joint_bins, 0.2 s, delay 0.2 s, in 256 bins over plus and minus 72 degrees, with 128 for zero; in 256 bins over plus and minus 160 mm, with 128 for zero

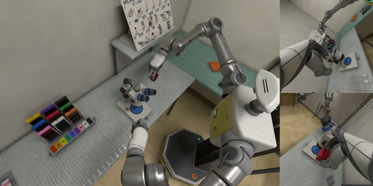R joints 100 77 -82 120 119 -45 -13, 577 -150 271, 4 8 -100, 32 94 8, 41, tips 14 21 134, 26 78 135, 7 78 135, -11 46 60. L joints 37 61 12 117 117 -81 -40, 548 278 339, 37 -40 -84, 6 91 -41, 48, tips 13 -19 134, 25 -83 135, 7 -83 135, -11 -44 71. Torso joints 680. Base. Camera 501 492 995, 13 -54 -83, -94 -34 7

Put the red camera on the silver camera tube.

134 121 129 120 128 124 134 64 128 128 128 128 128 128 128 128 128 128 128 128 128 128 128 128 128 128 128 117 128 128 128 128 128 128 128 128 128 128 128 128 129 128 128 128
